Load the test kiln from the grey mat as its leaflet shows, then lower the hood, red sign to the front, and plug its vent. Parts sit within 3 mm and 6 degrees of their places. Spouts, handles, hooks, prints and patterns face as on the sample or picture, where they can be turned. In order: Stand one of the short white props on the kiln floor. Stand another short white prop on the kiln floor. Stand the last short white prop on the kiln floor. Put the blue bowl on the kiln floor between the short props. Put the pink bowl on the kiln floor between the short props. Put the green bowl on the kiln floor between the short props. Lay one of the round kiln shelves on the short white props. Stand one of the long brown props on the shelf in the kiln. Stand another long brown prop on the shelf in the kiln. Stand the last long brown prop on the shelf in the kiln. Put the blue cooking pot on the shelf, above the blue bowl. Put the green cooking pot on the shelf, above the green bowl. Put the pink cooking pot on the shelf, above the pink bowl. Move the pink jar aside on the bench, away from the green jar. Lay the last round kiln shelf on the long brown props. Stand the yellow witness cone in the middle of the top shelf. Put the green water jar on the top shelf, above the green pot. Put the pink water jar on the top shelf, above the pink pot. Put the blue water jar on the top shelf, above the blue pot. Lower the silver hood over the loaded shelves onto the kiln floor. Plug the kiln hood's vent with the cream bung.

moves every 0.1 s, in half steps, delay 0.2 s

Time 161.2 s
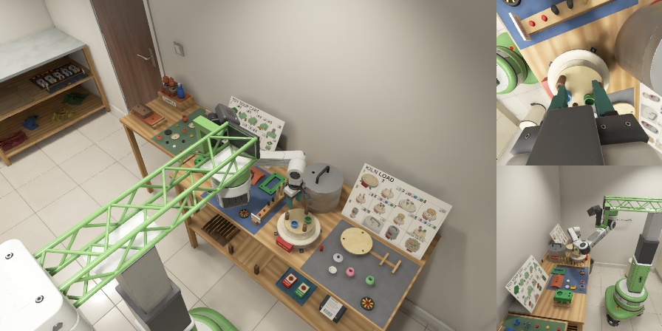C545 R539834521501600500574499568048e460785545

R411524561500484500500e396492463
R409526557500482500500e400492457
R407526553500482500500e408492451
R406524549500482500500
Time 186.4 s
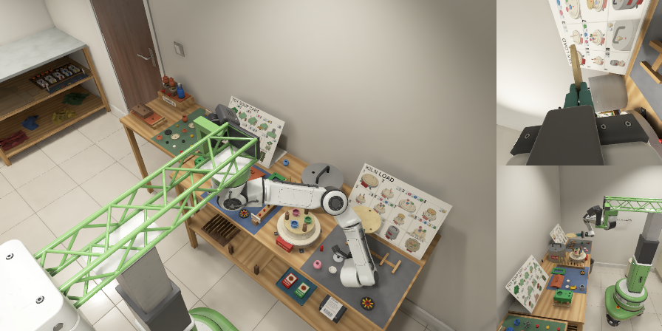C545 R613826473538500593500600500008e569756459

B473516500
B466521500
B460525500
B455528500
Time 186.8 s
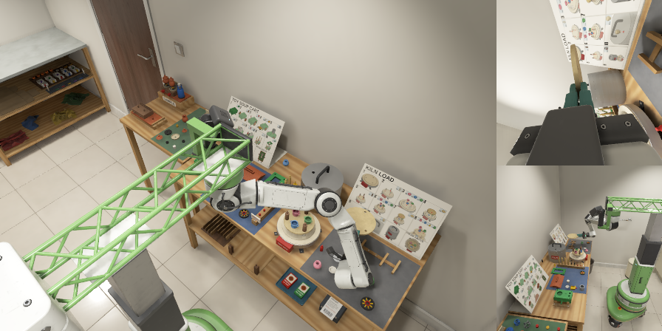C545 R602826470537500593500600500008e557756455

B452530500
B451531500
B451530500
B452529500
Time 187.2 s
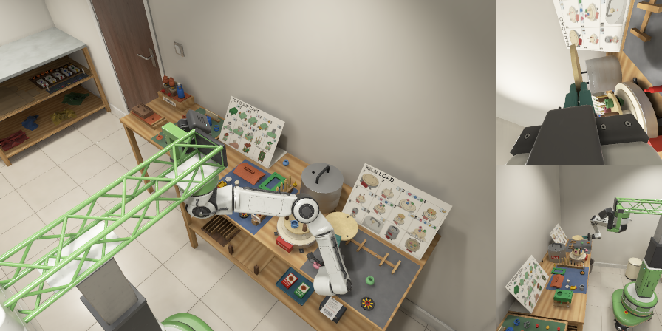C545 R576826462538500593500600500008e533756449

B456527500
B461524500
B468520499
B476515499
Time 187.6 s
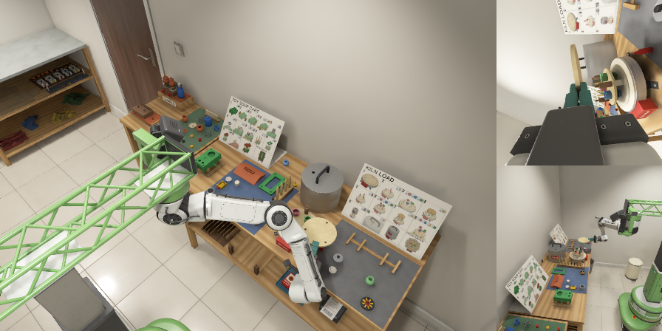C545 R556826457538500593500600500008e511756442

B484510500
hold
hold
hold
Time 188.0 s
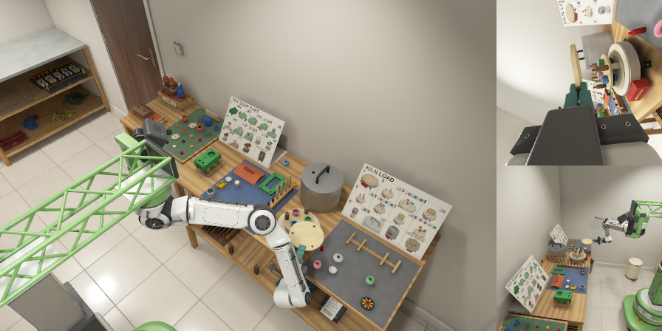C545 R545826453538500593500600500008e502756440

hold
hold
hold
R498484508
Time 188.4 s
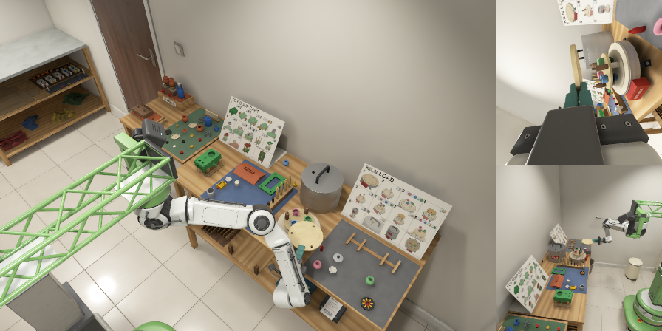C545 R546826453538500593500600500008e503756440

R498470522
R497470552
R497482578e502470550
R495496596
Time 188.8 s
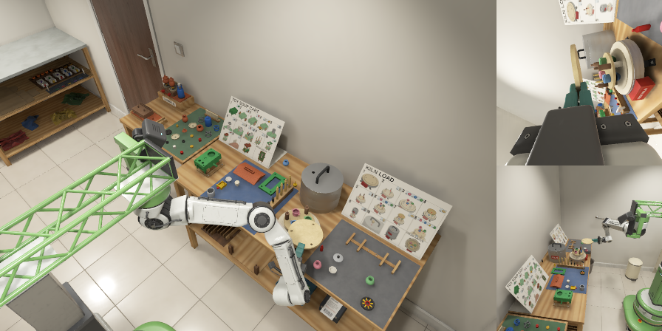C545 R545822457538500593500600500008e503752445

R493504602
R493512604
R495520596
R497532572e488528550
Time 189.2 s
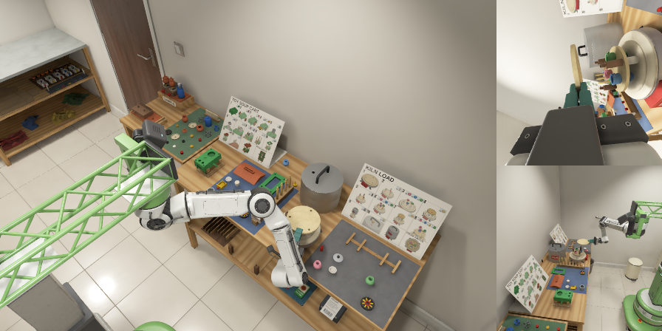C545 R545822478538500593500600500008e502749459

R498538544e488540536
R498540520
R498534506
R500520498
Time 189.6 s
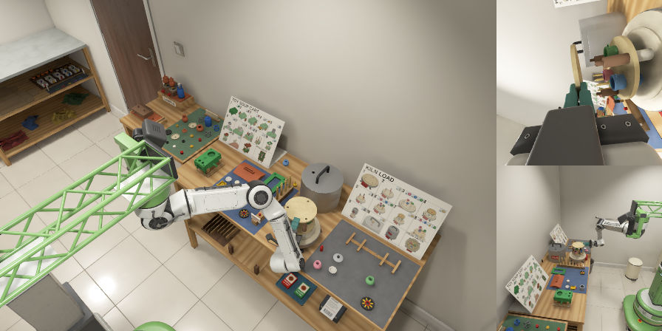C545 R544829491538500593500600500008e500756466

R500504498
hold
hold
hold
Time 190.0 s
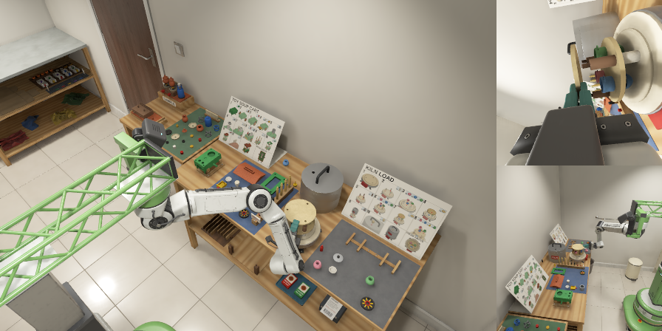C545 R544833492538500593500600500008e500758466

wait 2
R500500500
R500504500504500498500
R498508500
R498508500
R500508500
R500510500e496514504
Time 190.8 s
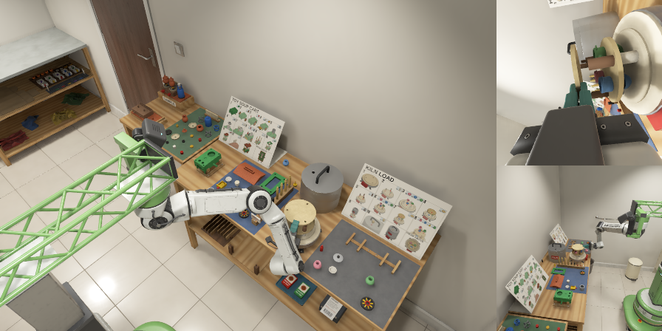C545 R544835492538499593500600501008e499760465

R500510500e494516510
R500508502e494514510
R500508500e494512508
R498508500
